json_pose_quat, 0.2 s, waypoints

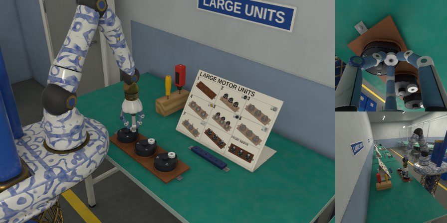R 391 47 61, -1 0 -100, 48 -88 -1, 25, tips 0 -20 147, 18 11 146, -19 10 146. Base. Camera -342 -933 871, 60 62 -51, 72 -69 1
{"arm": {"position": [0.391, 0.047, 0.061], "rotation": [0.003, -0.969, -0.247, 0.004], "gripper": 0.025, "thumb": [0.000, -0.020, 0.147], "index": [0.018, 0.011, 0.146], "middle": [-0.019, 0.010, 0.146]}, "base": [0.000, 0.000, 0.000]}

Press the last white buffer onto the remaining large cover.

{"arm": {"gripper": 0.010, "thumb": [0.000, -0.017, 0.146], "index": [0.016, 0.009, 0.145], "middle": [-0.016, 0.009, 0.145]}}
